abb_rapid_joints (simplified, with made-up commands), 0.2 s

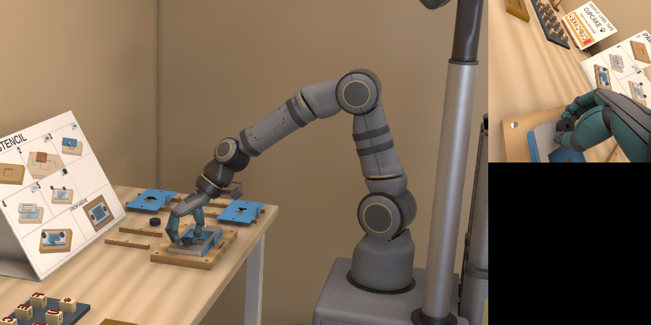R joints 15 11 16 118 39 26 -65, 486 67 897, -1 0 -100, 84 54 -1, 19, tips 13 23 104, 20 55 105, 5 56 105. Torso joints 478. Base. Camera -50 1587 1549, 25 -93 -28, -96 -27 4
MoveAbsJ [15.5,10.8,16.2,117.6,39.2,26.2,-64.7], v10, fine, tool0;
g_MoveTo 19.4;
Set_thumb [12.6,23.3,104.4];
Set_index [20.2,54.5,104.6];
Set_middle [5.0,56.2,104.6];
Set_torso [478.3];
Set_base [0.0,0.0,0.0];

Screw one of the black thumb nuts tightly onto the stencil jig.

MoveAbsJ [-0.5,7.3,4.8,121.7,16.2,15.6,-21.9], v400, fine, tool0;
g_MoveTo 4.4;
Set_thumb [14.8,48.6,94.9];
Set_index [18.1,44.1,101.2];
Set_middle [4.7,42.4,99.5];
Set_base [0.1,-0.1,0.0];
